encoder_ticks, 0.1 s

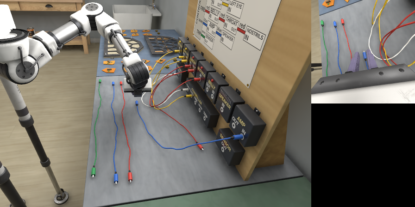R joints -48 109 102 121 -84 -107 -156, 659 65 75, 5 64 -77, 100 -7 0, 22. Torso joints 623. Base. Camera 574 -711 574, 18 79 -58, 98 -19 5
1507,3283,3211,3426,1092,830,272,22,623,0,0,2048

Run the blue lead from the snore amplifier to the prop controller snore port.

1503,3278,3216,3425,1095,831,266,22,623,0,0,2048
